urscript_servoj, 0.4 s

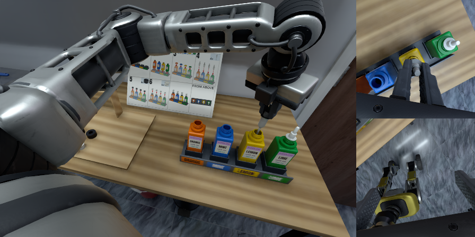R joints 148 47 -100 101 136 -114 60, 310 -211 444, 0 0 -100, 0 -100 0, 110. L joints 97 27 -83 103 -100 88 -122, 480 51 225, 34 -9 -94, -29 -96 -1, 13. Torso joints 480. Base. Head 37 42. Camera 107 50 469, 59 45 -67, 60 -80 0
servoj([2.5786, 0.8273, -1.7495, 1.7604, 2.3746, -1.9822, 1.0462]) # right
rq_move(0) # right
servoj([1.6855, 0.4780, -1.4546, 1.7898, -1.7446, 1.5339, -2.1231]) # left
rq_move(226) # left
set_torso([0.480])
set_base([0.000, 0.000, 0.0000])
set_head([0.6454, 0.7346])

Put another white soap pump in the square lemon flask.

servoj([1.6226, 0.4862, -1.4990, 1.8139, -1.8168, 1.4778, -2.1007]) # left
rq_move(255) # left
set_base([0.000, 0.000, -0.0001])
set_head([0.6430, 0.7327])
